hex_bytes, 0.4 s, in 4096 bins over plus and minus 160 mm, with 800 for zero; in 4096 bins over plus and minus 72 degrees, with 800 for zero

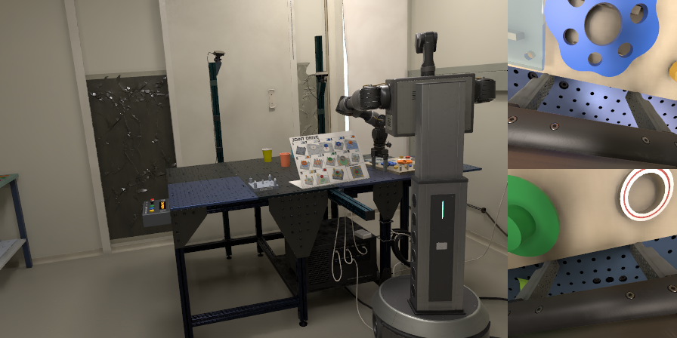R 1074 552 2540, 1 100 0, -33 0 95, 101. L 724 551 2420, -2 100 -1, 33 0 -95, 102. Base. Camera 574, -1 20 98, 100 7 0

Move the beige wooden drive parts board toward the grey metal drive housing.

80D7FE7AD80080080014380C8027AD80080080013B800800800
